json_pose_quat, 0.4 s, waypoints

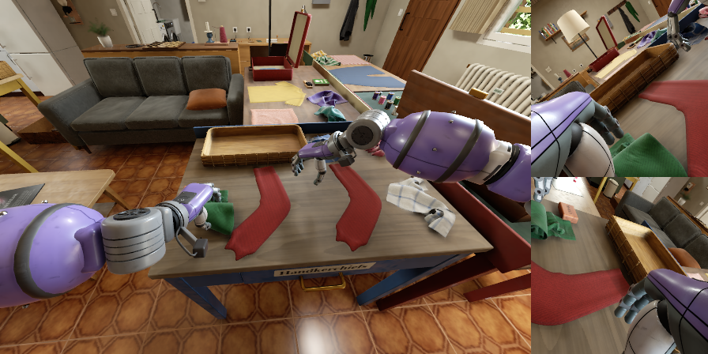R 562 -168 878, 0 0 -100, 70 71 0, 53, tips 15 13 124, 21 80 125, 4 81 125, -13 80 122. L 458 111 875, 28 -7 -96, -93 23 -28, 58, tips 15 -10 125, 21 -83 125, 4 -83 126, -13 -84 122. Base. Head -5 45. Camera 181 -7 1267, 70 -6 -71, -9 -100 0
{"right": {"position": [0.562, -0.168, 0.878], "rotation": [0.000, 0.381, 0.924, -0.001], "gripper": 0.053, "thumb": [0.015, 0.013, 0.124], "index": [0.021, 0.080, 0.125], "middle": [0.004, 0.081, 0.125], "ring": [-0.013, 0.080, 0.122]}, "left": {"position": [0.458, 0.111, 0.875], "rotation": [0.088, -0.610, 0.779, -0.113], "gripper": 0.058, "thumb": [0.015, -0.010, 0.125], "index": [0.021, -0.083, 0.125], "middle": [0.004, -0.083, 0.126], "ring": [-0.013, -0.084, 0.122]}, "base": [0.000, 0.000, 0.000], "head": [-0.087, 0.786]}

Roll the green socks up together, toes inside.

{"right": {"position": [0.562, -0.169, 0.877], "gripper": 0.052, "index": [0.021, 0.081, 0.126], "ring": [-0.013, 0.081, 0.122]}, "left": {"position": [0.454, 0.112, 0.828], "rotation": [0.116, -0.605, 0.773, -0.150], "thumb": [0.015, -0.012, 0.124], "index": [0.021, -0.082, 0.125], "middle": [0.004, -0.082, 0.126], "ring": [-0.013, -0.082, 0.122]}, "head": [-0.087, 0.789]}
